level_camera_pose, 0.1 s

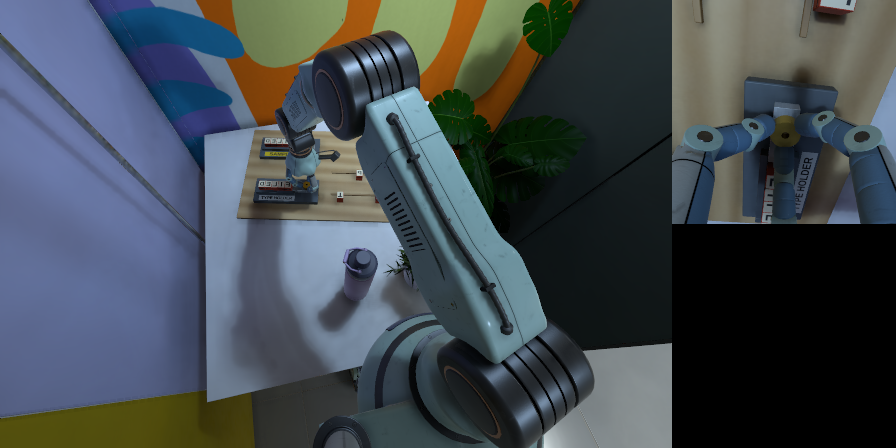R -90 740 512, 1 100 -1, -41 0 -91, 19, tips 0 -17 147, 16 9 147, -15 9 146. Base. Head -12 63. Camera 1545, 0 89 45, 100 0 0
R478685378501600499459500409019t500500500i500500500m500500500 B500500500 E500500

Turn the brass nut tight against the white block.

R478685378501600499421501438004t500510496i489494494m508496496
